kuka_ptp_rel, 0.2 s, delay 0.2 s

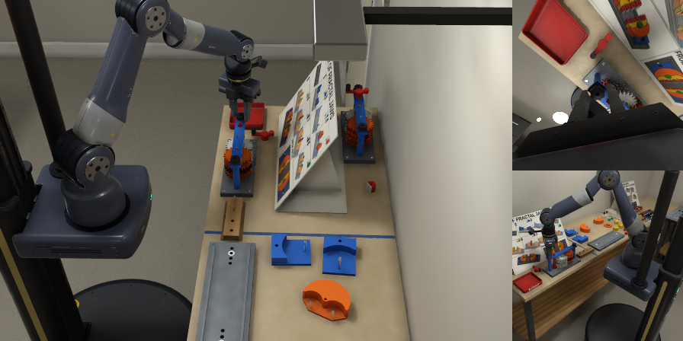R joints -45 41 80 0 58 165, 404 349 926, 0 1 -100, 86 -50 0, 33. Torso joints 505. Base. Camera 527 -1120 2022, -4 75 -67, 100 4 -2

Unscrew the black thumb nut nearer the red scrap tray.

PTP_REL {A1 -0.07, A2 0.01, A3 -0.08, A4 -0.03, A5 0.14, A6 0.08}
GRIP(14.5)
